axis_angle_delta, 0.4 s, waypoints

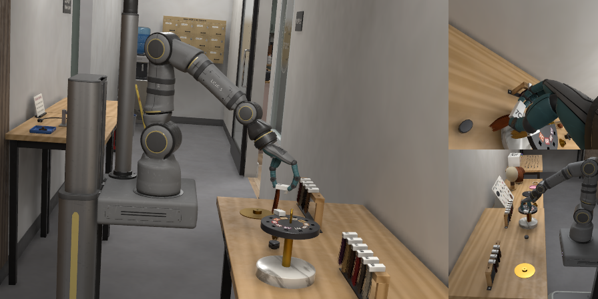R 398 -175 198, 4 -2 -100, 87 -49 4, 31, tips 13 16 104, 18 60 105, 3 60 105. Base. Camera 89 -1733 594, 9 98 -19, 99 -7 8

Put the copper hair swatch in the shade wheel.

position: -5.0 -10.3 -1.6; rotation: 0.01 0.09 -1.00 8.9; gripper: 1.6; thumb: 0.1 1.3 -0.3; index: -0.1 -0.8 -0.1; middle: 0.0 -0.4 -0.1
base: 0.0 0.0 0.0
